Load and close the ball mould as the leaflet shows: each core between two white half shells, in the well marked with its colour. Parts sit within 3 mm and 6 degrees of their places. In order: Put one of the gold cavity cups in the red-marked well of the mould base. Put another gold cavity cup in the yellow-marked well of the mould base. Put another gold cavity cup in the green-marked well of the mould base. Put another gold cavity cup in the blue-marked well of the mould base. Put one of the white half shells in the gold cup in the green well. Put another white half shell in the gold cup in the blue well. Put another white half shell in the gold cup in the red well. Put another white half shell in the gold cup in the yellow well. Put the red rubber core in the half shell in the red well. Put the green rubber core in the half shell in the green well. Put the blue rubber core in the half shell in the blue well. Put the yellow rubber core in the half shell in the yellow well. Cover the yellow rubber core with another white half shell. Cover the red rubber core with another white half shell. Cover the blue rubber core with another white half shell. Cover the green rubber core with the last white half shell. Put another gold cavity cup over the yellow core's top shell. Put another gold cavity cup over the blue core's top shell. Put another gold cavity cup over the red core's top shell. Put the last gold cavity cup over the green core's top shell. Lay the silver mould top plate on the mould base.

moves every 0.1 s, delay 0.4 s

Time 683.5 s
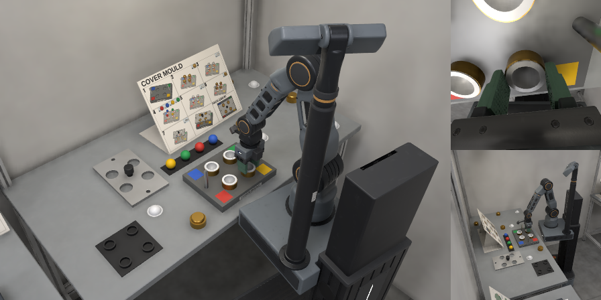C540 R522756528500600500572500570049e555636495

R500489500
R500477500
R500465500
R500461500
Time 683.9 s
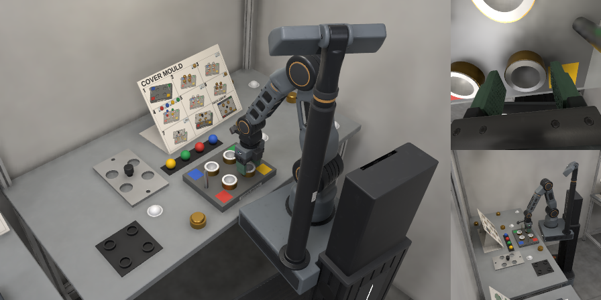C540 R522757528500600500572500570061e555636495

R500461500
R500466499
R500479500
hold
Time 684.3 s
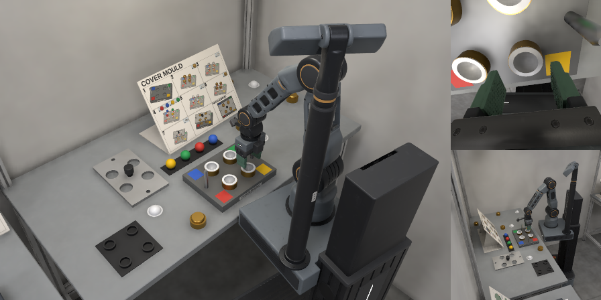C540 R522746528500600500572500570061e561634489

hold
hold
hold
B497500494
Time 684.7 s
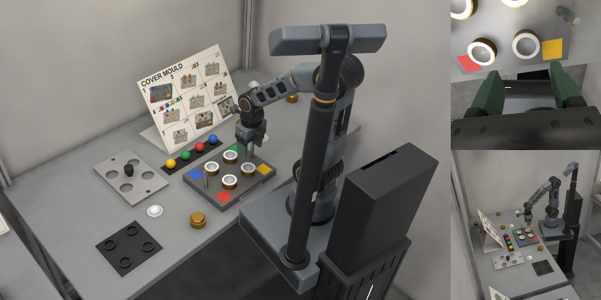C540 R522734528500600500572500570061e570633480

B491500484
B483500471
B476501459
B471501449
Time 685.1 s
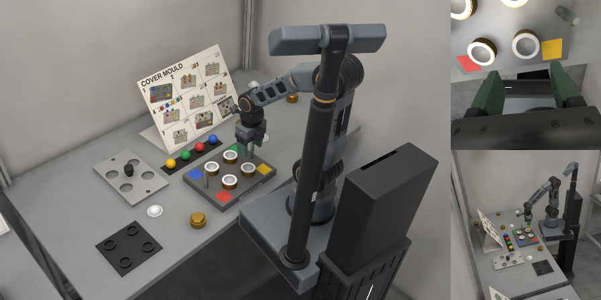C540 R522735528500600500572500570061e570633480

R501500500 B466502440
B462502433
B458503426
B454503422
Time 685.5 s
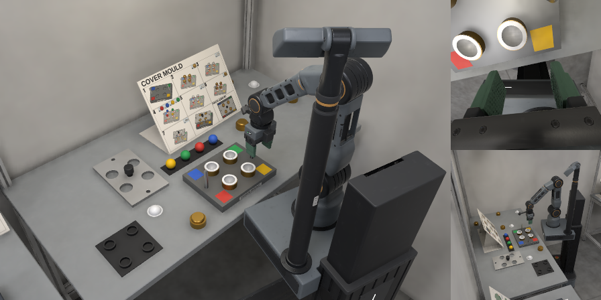C540 R532735526500600500578500563061e574633476

B453504420
B453504419
R500500501 B453504419
B454503424
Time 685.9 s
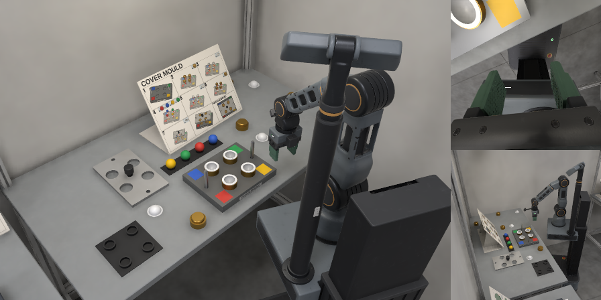C540 R552735520500600500589500546061e583633462

B457503429
B461503433
B465502440
B471502452
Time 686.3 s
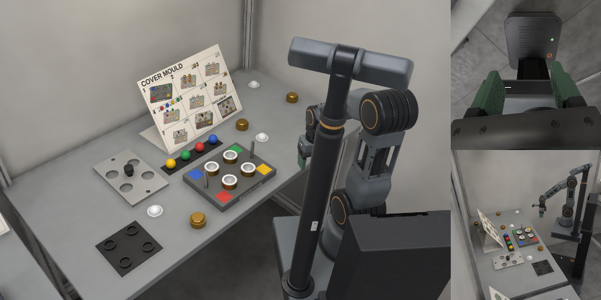C540 R574735507500600500597500523061e590633444

R499500500 B477501461
B483501471
B491501485
R499500501 B499501492
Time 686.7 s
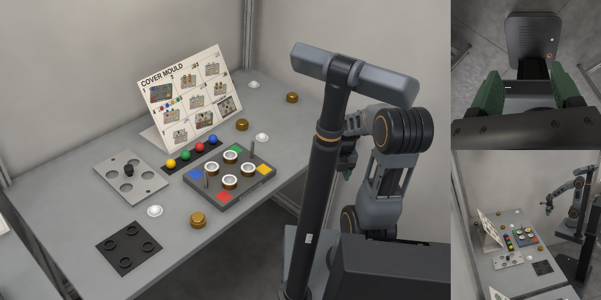C540 R589735493500600500600500505061e593633427

B510500488
B523500474
B537499457
R502501502 B548498444
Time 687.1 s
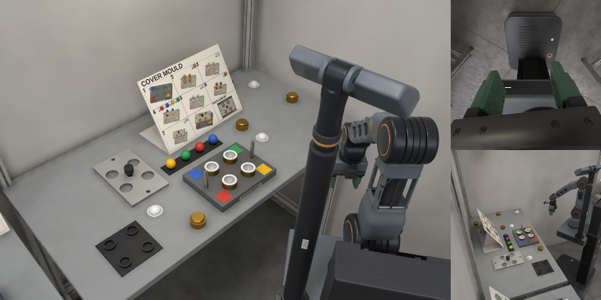C540 R593734487500600500600500498061e593633419

B557497434
B562496431
B565496429
B564496430
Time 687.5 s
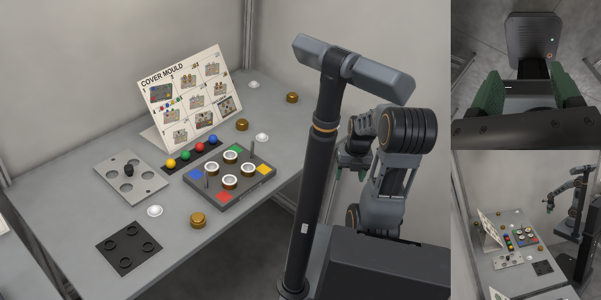C540 R602734497500600500600500490061e596633427

B559496435
B550497444
B540498457
B528498471
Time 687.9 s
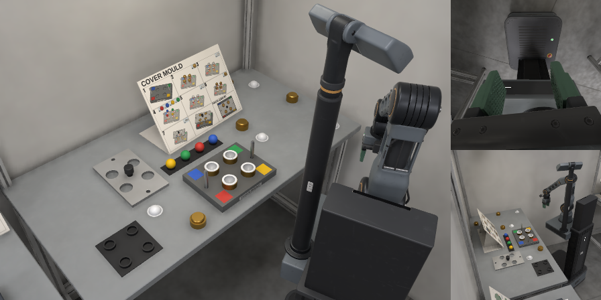C540 R627735518500600500596500471061e607633450

B514499486
R498499499 B505499501
B502499512
B504499519
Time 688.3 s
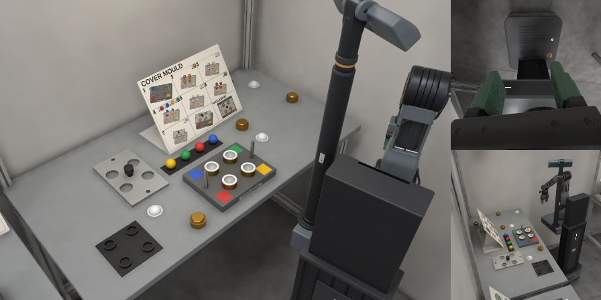C540 R649735530500600500590500457061e620633467

B506499526
R500500500 B508499533
B510500541
B512500548
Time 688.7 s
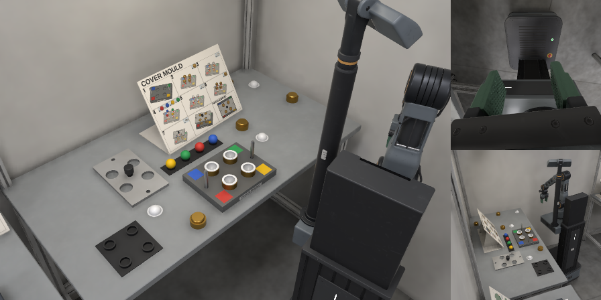C540 R650735532500600500590500457061e622633470

B514500554
B515500559
B517500566
R499500500 B518501572
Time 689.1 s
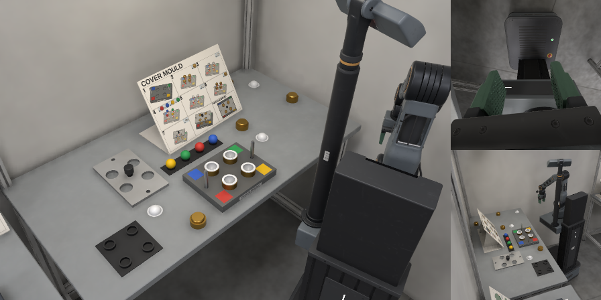C540 R644735539500600500594500467061e623633474

B520501578
B520501582
B521501584
B522501587
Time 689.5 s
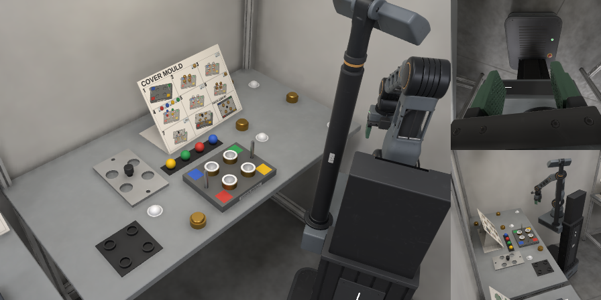C540 R634735548500600500599500483061e624633480

B523502590
B523502592
B524502593
B523502591
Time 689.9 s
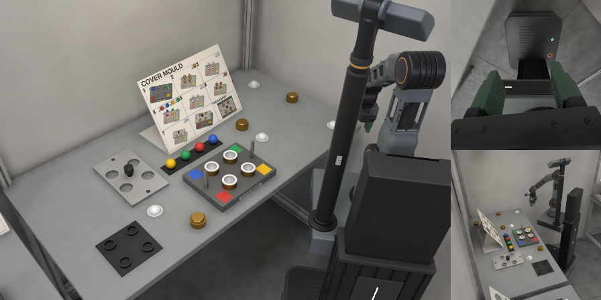C540 R617735558500600500600500506061e623633489

B523502591
B523502589
B523502587
B521502583
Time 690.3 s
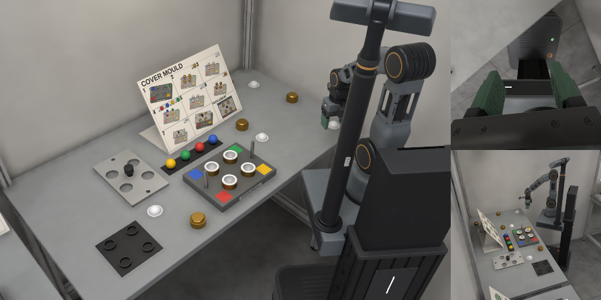C540 R597735564500600500595500530061e619633499

B520502579
B519502574
B518501568
B517501563
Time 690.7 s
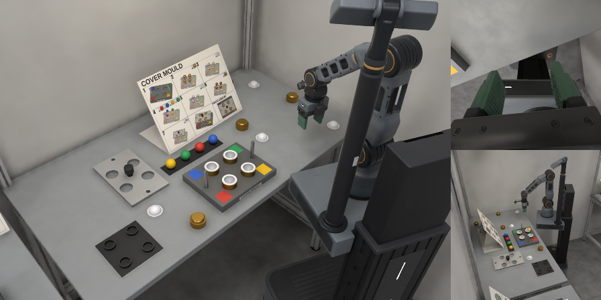C540 R576735565500600500585500553061e614633507

B515501557
B513501551
B511501543
B510501537
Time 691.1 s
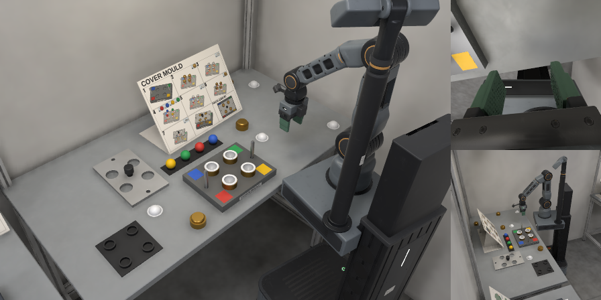C540 R559735561500600500572500569061e608633513

R500500501 B508501528
B506501521
B504501513
R501500500
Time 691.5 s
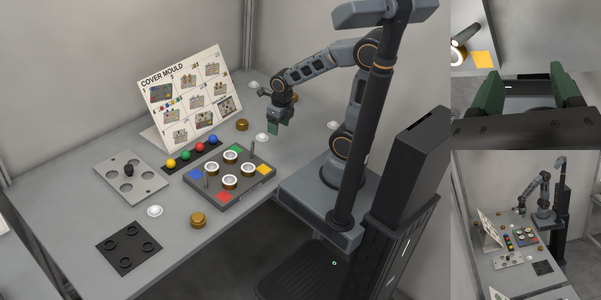C540 R547735557500600500561500579061e603633516

hold
hold
hold
hold
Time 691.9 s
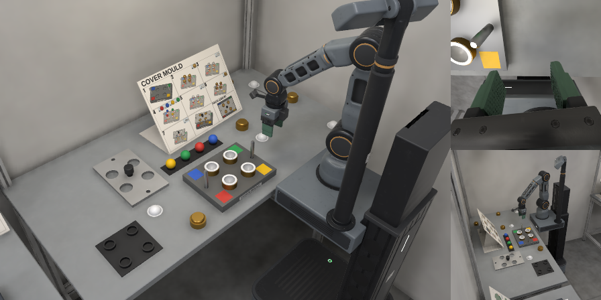C540 R543735555500600500557500582061e600633518

R485503502500501500496 B500500500
R470506505500502500500
R456510507500503500496
R450511508500504500496
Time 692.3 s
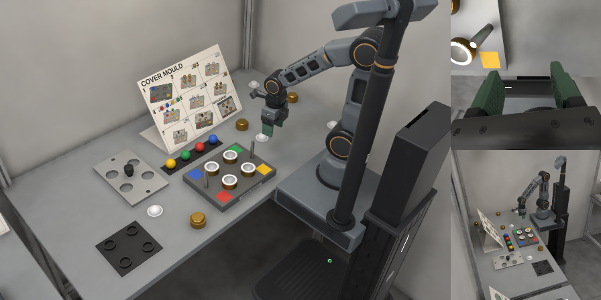C540 R543735555500600500557500582061e600633518

R448511508500505500500
R447512508500505501496
R447513508500505501500
R446513508500505501496
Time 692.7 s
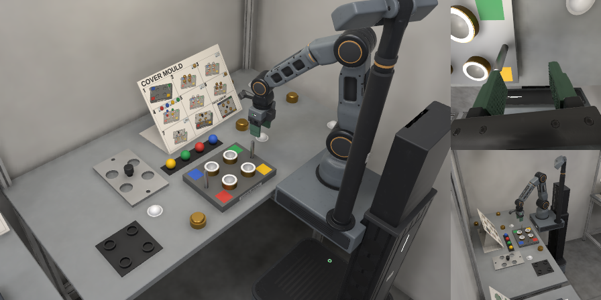C540 R530738557500600500560500580057e590634523

R446513508500505501500
R447514508500505501500
R448516508500504501500
R451517508500504501500
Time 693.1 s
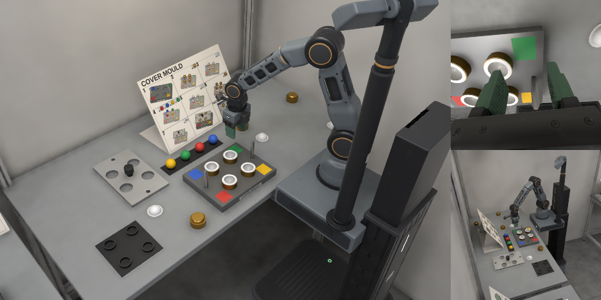C540 R508743560501600500565500576050e571640531

R460517507
R472516505500502501497
R486510502
hold
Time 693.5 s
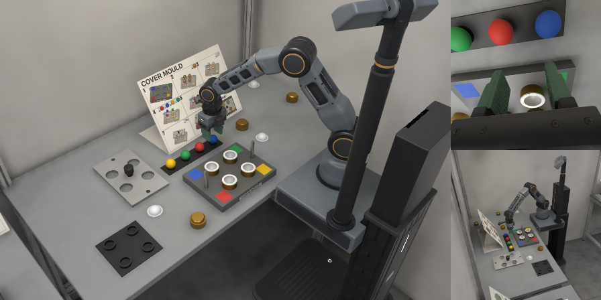C540 R486749563500600500570500571049e554650536

hold
hold
hold
hold
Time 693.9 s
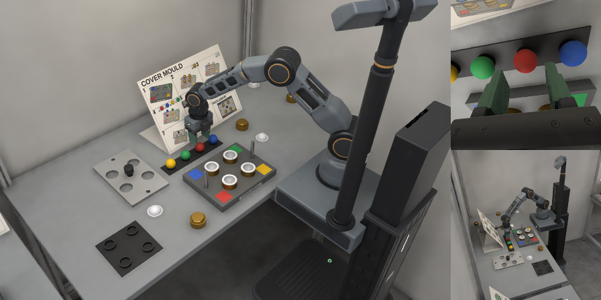C540 R476755564500600500572500569049e544660539

R500511501
R499521501
R499524501
R500517500500500500494
R501511500
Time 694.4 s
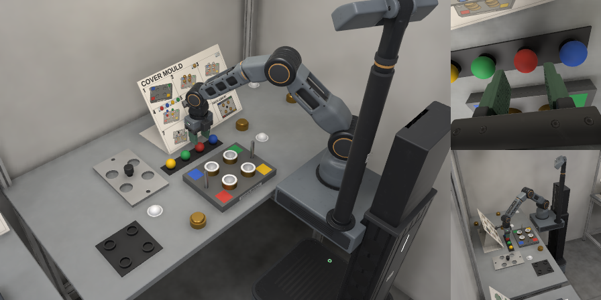C540 R476755564500600500572500569046e544660539

R500506500
hold
hold
R500500500500500500494
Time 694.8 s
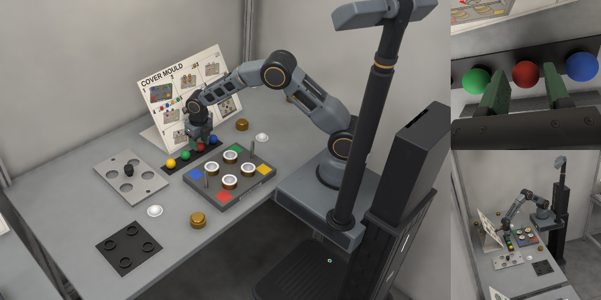C540 R476763565500600500572500570046e541664540

hold
R501500500500500500494
hold
R500500500500500500494
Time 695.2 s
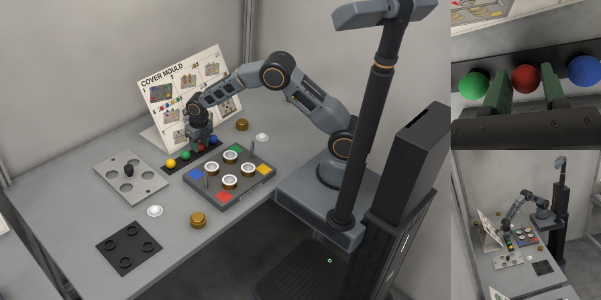C540 R476764565500600500572500570040e541665540

hold
hold
R502487497
R505474492
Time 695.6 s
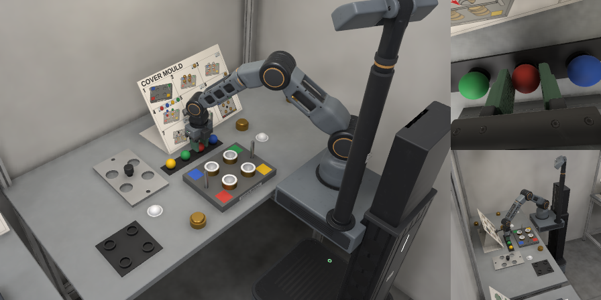C540 R476764565500600500572500570035e541664540

R512469479
R519474466
R523480457
R524484455
R525488454
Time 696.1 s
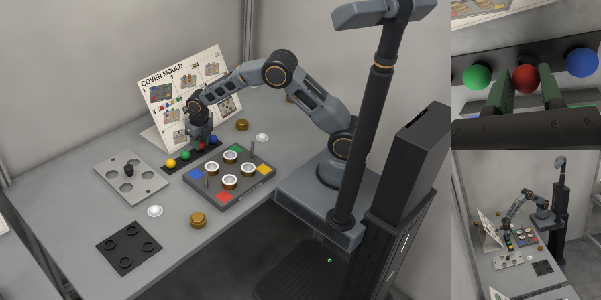C540 R477759563500600500572500569035e543661539

R525490454
R526493453
R526494452
R525497453
